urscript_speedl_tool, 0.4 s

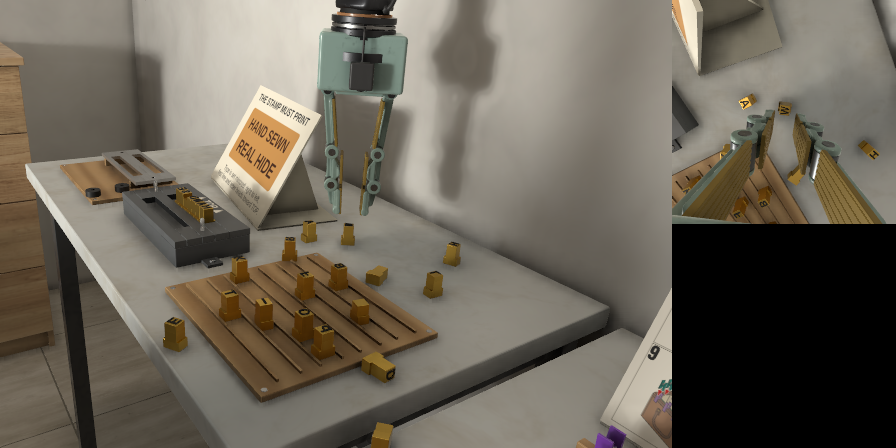R 40 294 871, 0 100 0, 100 0 -1, 28. Camera 369, 2 36 93, 100 -6 0

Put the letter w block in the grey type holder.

speedl(in_tool([0.018, 0.000, 0.038, 0.00, 0.00, 0.00]), a=5)
rq_move(214)
